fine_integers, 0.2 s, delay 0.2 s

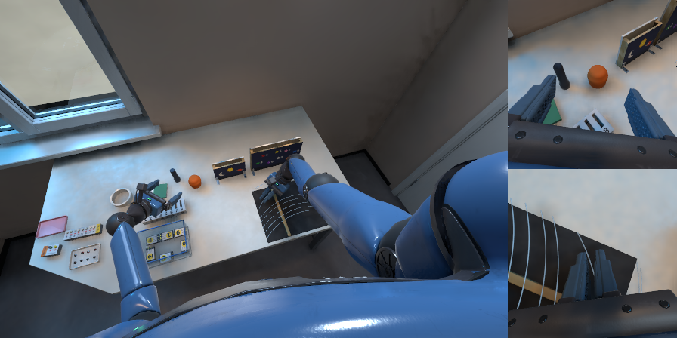R 501 -185 30, -18 63 -76, 84 50 22, 12. L 579 194 168, 69 -51 -51, -67 -72 -17, 94. Base. Head -16 57. Camera 98 -19 940, 52 -15 -84, -28 -96 0
50063,-18466,2976,-11764,-22836,-6952,1200,57927,19363,16783,23359,-10462,14171,9400,0,0,0,-2797,9954

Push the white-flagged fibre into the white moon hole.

48627,-19148,5634,-11940,-22728,-6743,1200,57912,19359,16789,23359,-10463,14172,9400,-6,-8,0,-2779,9953
